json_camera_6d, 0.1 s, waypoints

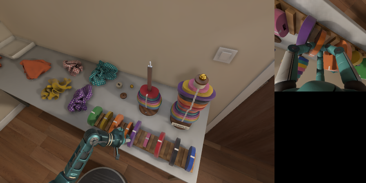R -84 261 809, 25 12 96, -90 -33 28, 9, tips 0 -24 152, 6 4 150, -6 4 152. Base. Camera 1692, -6 -57 -82
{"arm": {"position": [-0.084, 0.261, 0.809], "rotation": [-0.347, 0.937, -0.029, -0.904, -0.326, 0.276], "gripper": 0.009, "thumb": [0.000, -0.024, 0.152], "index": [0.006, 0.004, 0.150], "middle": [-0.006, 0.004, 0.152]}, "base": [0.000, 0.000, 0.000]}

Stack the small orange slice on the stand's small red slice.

{"arm": {"position": [-0.087, 0.233, 0.768], "rotation": [-0.343, 0.939, -0.025, -0.906, -0.323, 0.275], "gripper": 0.000, "thumb": [0.000, -0.010, 0.146], "index": [-0.007, -0.004, 0.141], "middle": [0.011, -0.006, 0.140]}, "base": [0.000, 0.000, 0.000]}
